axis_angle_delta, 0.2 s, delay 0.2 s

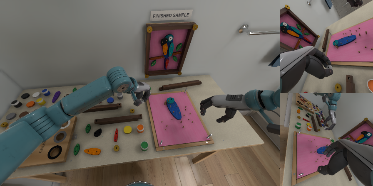R 402 -290 145, 0 0 -100, 64 77 1, 44, tips 15 17 125, 23 75 125, 6 76 126. L 516 -12 101, -1 0 -100, -74 67 1, 14, tips 15 -31 124, 24 -59 125, 7 -61 125. Base. Head 0 49. Camera 165 0 554, 66 0 -75, 0 -100 0

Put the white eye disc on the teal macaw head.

right position: -0.1 0.0 0.0; rotation: -0.89 0.45 0.08 0.1; thumb: 0.0 0.0 0.0; index: 0.0 -0.1 0.0; middle: 0.0 0.0 0.0
left position: 0.0 0.0 0.0; rotation: -0.65 -0.76 0.01 0.1; gripper: 0.0; thumb: 0.0 -0.4 -0.1; index: -0.1 0.3 -0.1; middle: 0.0 0.1 0.0
base: 0.0 0.0 -12.6
head: -0.1 0.0
